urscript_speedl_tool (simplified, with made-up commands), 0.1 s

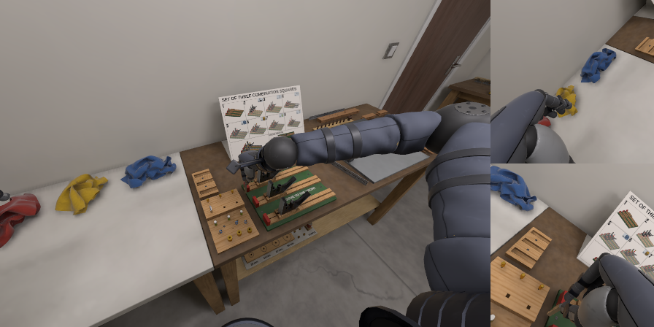R 1 428 392, -9 100 4, -41 -7 91, 0, tips 15 37 124, 16 54 126, 6 44 69, -10 41 62, -21 40 55. L -437 262 141, 0 100 0, 24 0 -97, 96, tips 15 12 123, 21 -106 124, 4 -106 125, -13 -107 122, -28 -104 102. Base. Camera 568, 0 68 74, 100 0 0

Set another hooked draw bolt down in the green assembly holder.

right: speedl(in_tool([-0.220, -0.021, -0.114, 0.05, 0.10, -0.02]), a=5)
right: rq_move(254)
right: set_thumb([0.000, 0.000, 0.000])
right: set_index([0.000, 0.000, 0.000])
right: set_middle([0.000, 0.000, 0.000])
right: set_ring([0.000, 0.000, 0.000])
right: set_little([0.000, 0.000, 0.000])
left: speedl(in_tool([0.000, 0.000, 0.000, 0.00, 0.00, 0.00]), a=5)
left: rq_move(0)
left: set_thumb([0.000, 0.000, 0.000])
left: set_index([0.000, 0.000, 0.000])
left: set_middle([0.000, 0.000, 0.000])
left: set_ring([0.000, 0.000, 0.000])
left: set_little([0.000, 0.000, 0.000])
set_base([0.000, 0.000, 0.00])
